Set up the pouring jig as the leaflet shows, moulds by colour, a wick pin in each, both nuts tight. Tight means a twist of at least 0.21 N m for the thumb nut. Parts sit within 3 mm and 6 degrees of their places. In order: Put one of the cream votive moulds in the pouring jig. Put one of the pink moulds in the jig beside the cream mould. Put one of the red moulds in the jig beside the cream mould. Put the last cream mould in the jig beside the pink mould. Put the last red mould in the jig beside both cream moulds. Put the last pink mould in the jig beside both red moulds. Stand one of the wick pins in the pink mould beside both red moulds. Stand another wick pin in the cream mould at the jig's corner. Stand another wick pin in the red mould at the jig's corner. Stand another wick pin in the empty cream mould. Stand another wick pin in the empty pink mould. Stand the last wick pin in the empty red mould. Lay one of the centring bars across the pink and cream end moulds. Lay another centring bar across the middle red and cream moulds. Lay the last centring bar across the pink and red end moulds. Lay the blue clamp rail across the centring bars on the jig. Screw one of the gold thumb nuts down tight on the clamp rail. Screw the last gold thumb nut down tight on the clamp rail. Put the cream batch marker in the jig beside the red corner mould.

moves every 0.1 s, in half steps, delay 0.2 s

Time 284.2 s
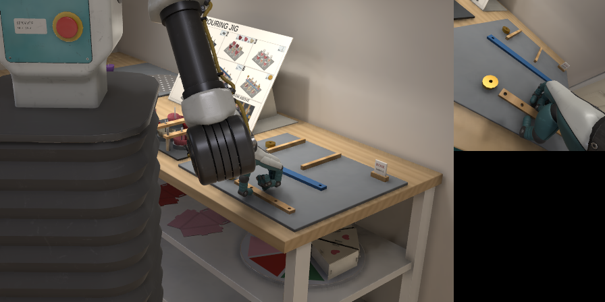C522 R520656576500600500580500560017t517524607i517569608m507544574r490541566l479539560e497590482

R498496502
Rt500501500
hold
hold
hold
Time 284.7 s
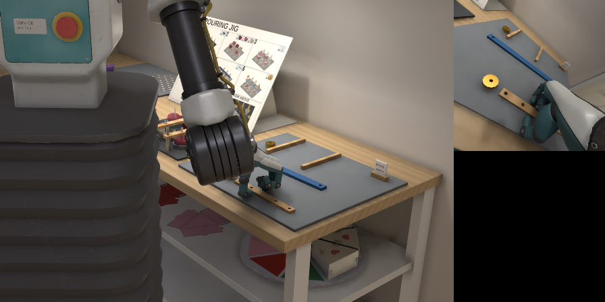C522 R520657576500600500580500560017t517525607i517569608m507544574r490541566l479539560e497590482

hold
Rt501505500i501495500
hold
Ri500495500
R498498502i500495500
Rt500501500i501495500
Rt500502500i501495500
Rt500501500i500499500
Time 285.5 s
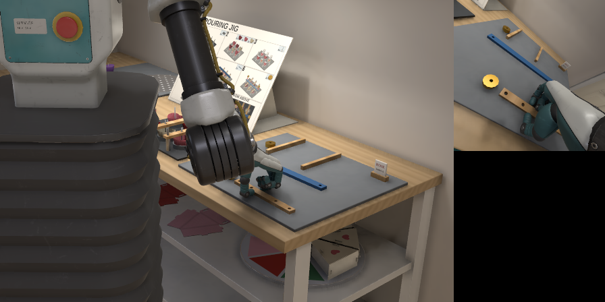C522 R520657576500600500580500560009t518530607i518563608m507544574r490541566l479539560e497590482

R498500502t500501498i500498498l500500499
Rt500504497i501495497m500500497r500500497l501500497
Rt500507496i501493496
Rm500500497r500500497
R498500502t500507498i501491497m500500497r500500497l501500497
